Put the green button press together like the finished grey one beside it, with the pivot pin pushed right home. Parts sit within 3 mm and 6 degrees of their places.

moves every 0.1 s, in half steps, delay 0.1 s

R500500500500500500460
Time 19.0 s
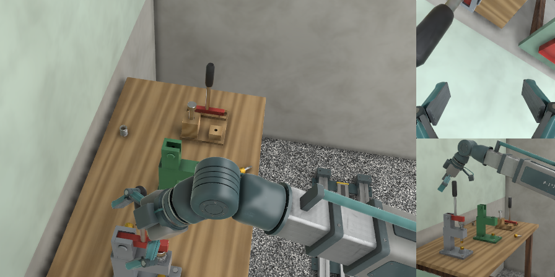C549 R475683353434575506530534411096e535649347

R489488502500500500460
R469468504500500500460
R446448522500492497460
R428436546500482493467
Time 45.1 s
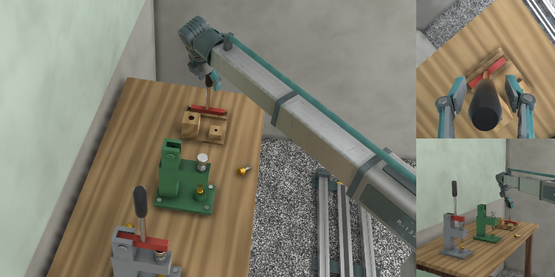C549 R517742522523594523570500429053e519688490

R500500500500500500460
R500500500500500500460
R500500500500500500469
hold
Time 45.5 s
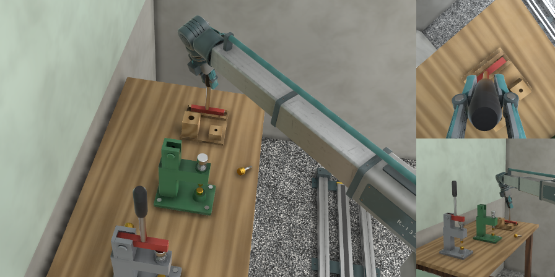C549 R517742522523594523570500429025e519688490

hold
R500486500
R500460500
R499426494500490500500
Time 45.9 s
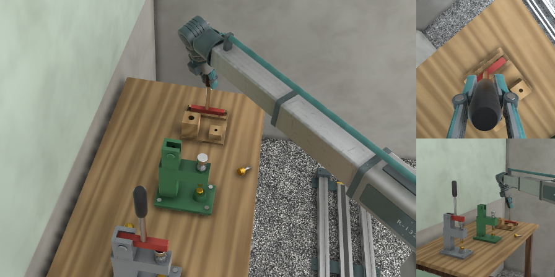C549 R516741523523594523570500429024e519687490

R498394483500470500500
R495376464500444500500
R491376441502422501500
R491382426502406501500
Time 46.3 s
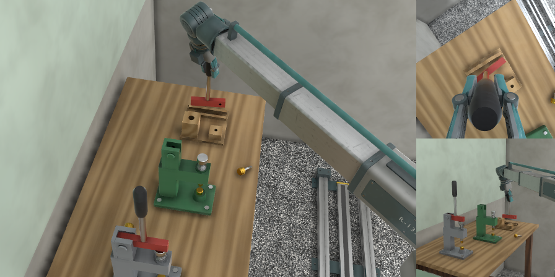C549 R516725519517595527585500447024e522673484

R492396414502398501500
R493408412500394500500
R497420410500392500500
R498426409501390498500
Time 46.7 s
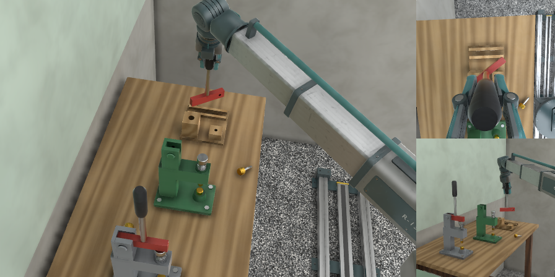C549 R514710505500595532600500499024e531660468

R499434407501390498500
R499438407502390501500
R501444406500390500500
R505448404500390500500
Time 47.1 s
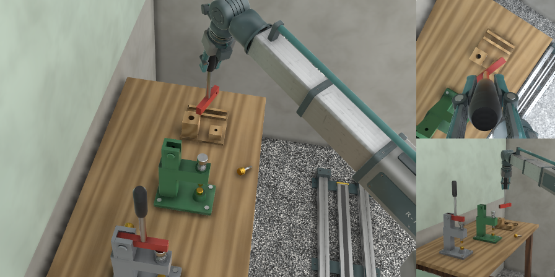C549 R514700491482595527584500554024e541652457

R507452400500390500500
R508456399502390501500
R509460397502390501500
R510464393502390501500
